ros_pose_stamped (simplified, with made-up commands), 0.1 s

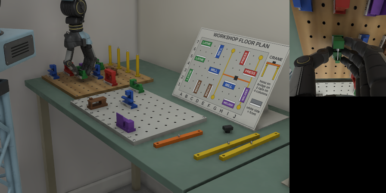R 694 -6 51, 5 -3 -100, 80 -60 6, 19, tips 0 -23 176, 30 20 178, 0 19 178, -30 19 178. Camera -813 -743 539, 90 26 -35, 28 -96 0
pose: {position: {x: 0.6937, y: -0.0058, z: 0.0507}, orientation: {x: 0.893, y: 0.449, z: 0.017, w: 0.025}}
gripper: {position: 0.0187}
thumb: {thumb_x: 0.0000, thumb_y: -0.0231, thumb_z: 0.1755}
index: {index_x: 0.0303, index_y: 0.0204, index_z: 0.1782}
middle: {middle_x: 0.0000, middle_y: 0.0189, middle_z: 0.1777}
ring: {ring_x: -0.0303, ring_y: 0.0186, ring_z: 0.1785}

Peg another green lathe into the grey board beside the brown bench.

pose: {position: {x: 0.6829, y: -0.0144, z: 0.0512}, orientation: {x: 0.872, y: 0.488, z: 0.018, w: 0.024}}
gripper: {position: 0.0038}
thumb: {thumb_x: 0.0000, thumb_y: -0.0133, thumb_z: 0.1722}
index: {index_x: 0.0303, index_y: 0.0144, index_z: 0.1765}
middle: {middle_x: 0.0000, middle_y: 0.0151, middle_z: 0.1765}
ring: {ring_x: -0.0303, ring_y: 0.0134, ring_z: 0.1768}
